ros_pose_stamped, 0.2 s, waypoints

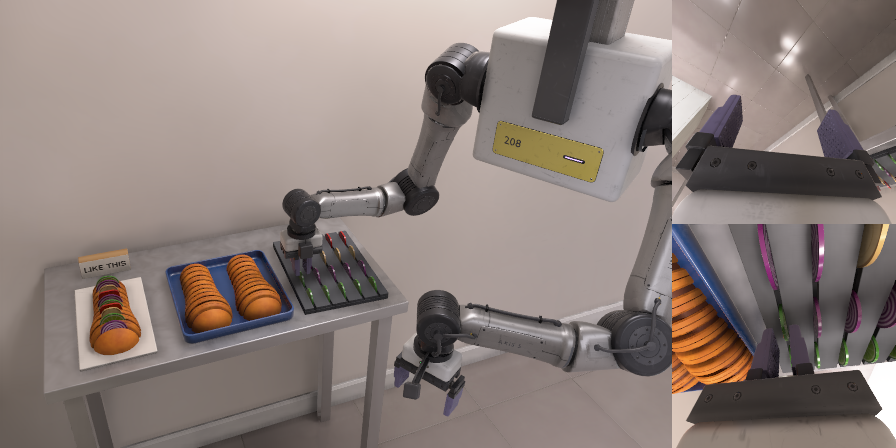R 256 -479 58, 0 0 -100, -84 54 0, 17. L 450 -3 106, 0 0 -100, 0 -100 0, 94. Camera 1164 311 917, -68 -51 -52, -62 78 4
right_pose: {position: {x: 0.2562, y: -0.4786, z: 0.0577}, orientation: {x: -0.481, y: 0.876, z: 0.000, w: 0.001}}
right_gripper: {position: 0.0167}
left_pose: {position: {x: 0.4500, y: -0.0032, z: 0.1063}, orientation: {x: -1.000, y: 0.000, z: 0.000, w: 0.000}}
left_gripper: {position: 0.0940}

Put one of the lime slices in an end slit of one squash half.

right_pose: {position: {x: 0.2559, y: -0.4785, z: 0.0473}, orientation: {x: -0.485, y: 0.874, z: 0.000, w: 0.001}}
right_gripper: {position: 0.0137}
left_pose: {position: {x: 0.4500, y: -0.0033, z: 0.1063}, orientation: {x: -1.000, y: 0.000, z: 0.000, w: 0.000}}
